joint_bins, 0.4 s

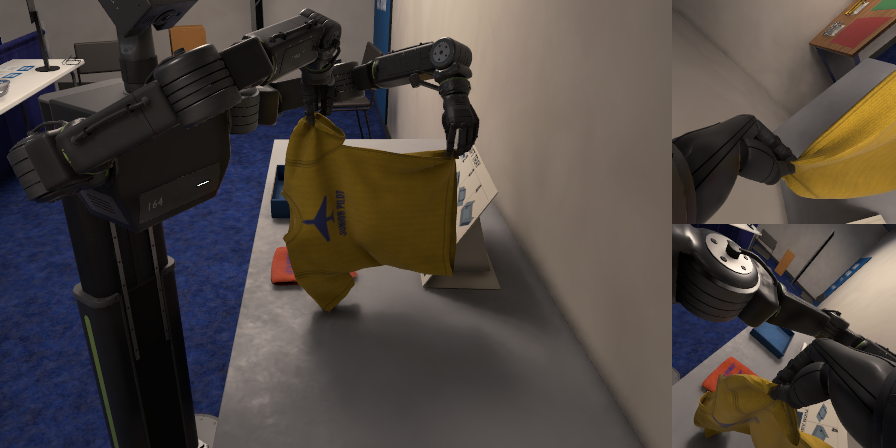R joints 119 -14 -83 82 137 -61 -33, 242 253 456, 0 -1 -100, -60 80 -1, 0, tips 13 32 105, 18 43 106, 4 41 105, -11 38 102, -23 40 92. L joints 81 82 -61 90 112 -80 -38, 475 431 379, 0 0 -100, -68 73 0, 0, tips 11 -34 104, 18 -40 105, 3 -42 106, -10 -38 102, -24 -40 92. Torso joints 798. Base. Camera 939 -651 808, -51 73 -46, 82 58 1

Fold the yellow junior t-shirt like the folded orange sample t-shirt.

130 126 129 124 130 126 128 0 128 128 128 128 128 128 128 128 128 128 128 128 128 128 128 170 130 82 127 134 131 125 2 128 128 128 128 128 128 128 128 128 128 128 128 128 128 128 127 128 128 128
